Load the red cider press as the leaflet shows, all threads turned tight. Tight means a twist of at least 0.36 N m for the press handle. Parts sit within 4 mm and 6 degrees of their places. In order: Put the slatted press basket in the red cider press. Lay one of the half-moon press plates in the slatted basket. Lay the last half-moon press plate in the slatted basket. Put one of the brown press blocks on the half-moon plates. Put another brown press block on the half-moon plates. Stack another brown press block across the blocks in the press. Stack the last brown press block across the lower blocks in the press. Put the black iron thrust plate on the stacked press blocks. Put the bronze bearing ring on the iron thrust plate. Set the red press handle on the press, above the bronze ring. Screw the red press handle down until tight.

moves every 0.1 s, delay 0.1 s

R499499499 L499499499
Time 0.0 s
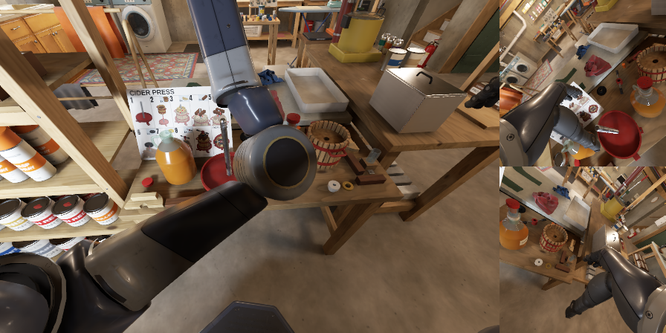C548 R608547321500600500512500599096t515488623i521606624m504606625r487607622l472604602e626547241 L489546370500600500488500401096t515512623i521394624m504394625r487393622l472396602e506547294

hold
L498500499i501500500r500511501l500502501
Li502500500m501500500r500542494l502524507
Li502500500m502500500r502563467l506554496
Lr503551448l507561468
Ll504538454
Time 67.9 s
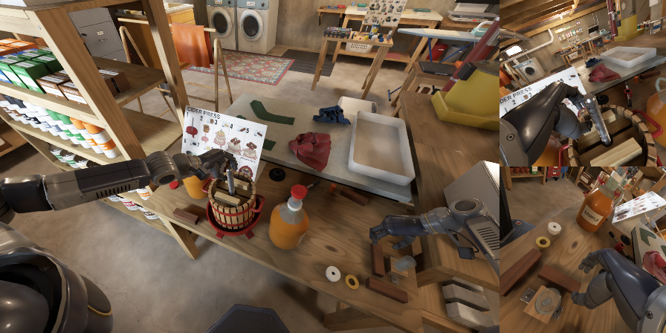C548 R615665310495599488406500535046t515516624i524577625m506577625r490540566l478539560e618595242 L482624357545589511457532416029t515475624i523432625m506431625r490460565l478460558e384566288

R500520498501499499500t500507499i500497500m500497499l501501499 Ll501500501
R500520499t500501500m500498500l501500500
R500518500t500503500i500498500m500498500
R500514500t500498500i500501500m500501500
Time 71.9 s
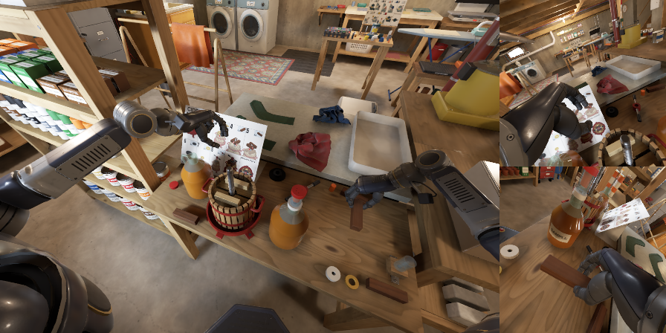C548 R592642339496599488407500536024t515527624i524566625m506566625r490543556l478542551e618586260 L476593365545589510456532416029t515475624i523432625m506431625r490460566l479460560e384573286

R466465539501501500500
R465466538500501500500
R463467536500501500500e478479540
R456472529e479481532
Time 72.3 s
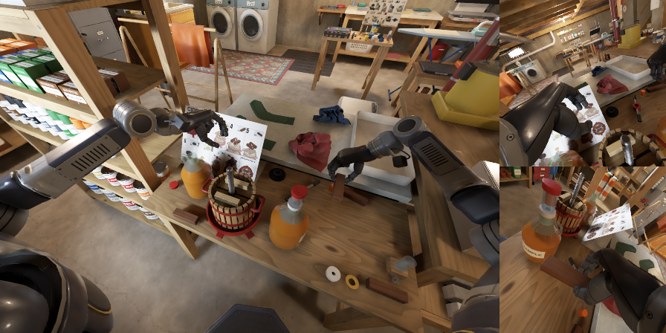C548 R577628356496599488407500537024t515527624i524566625m506566625r490543556l478542551e611579277 L476593365545589511457532416029t515475624i523432625m506431625r490460566l479460560e384573286

R449477521501501500500e480487526
R443485509e484494517
R440492499500501500500e487498512
R439497492500502500500e489501509
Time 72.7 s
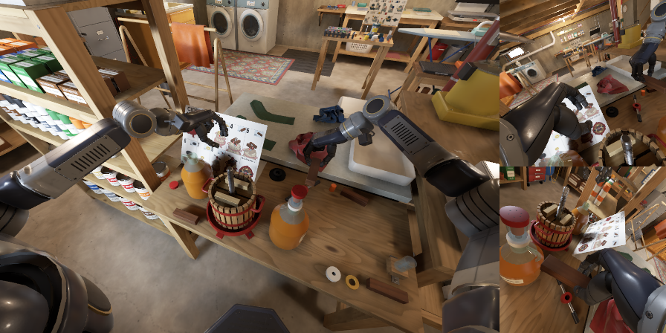C548 R554619364496599489407500538024t515527624i524566625m506566625r490543556l478542551e604573288 L476593365545589511457532416029t515475624i523432625m506431625r490460566l479460560e384573285

R439499490e487502510
R439500489e483500514
R439500489e481499514
R444501488e480499514
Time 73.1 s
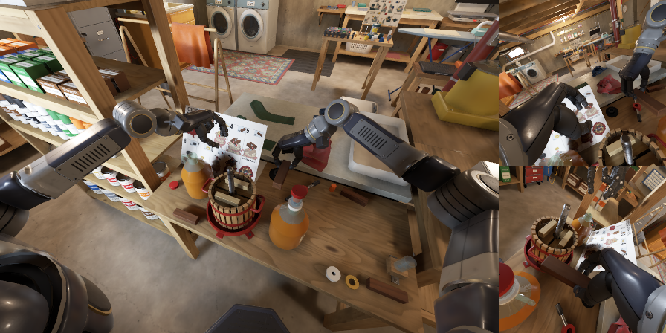C548 R523619360496599489408501539024t515527624i524566625m506566625r490543556l478542551e596572295 L476593365545589511457532416029t515475624i523432625m506431625r490460566l479460560e384573285

R451503487500501501500e482499512
R457505485t502529489m500486495
R460505484
R466505485501500500500
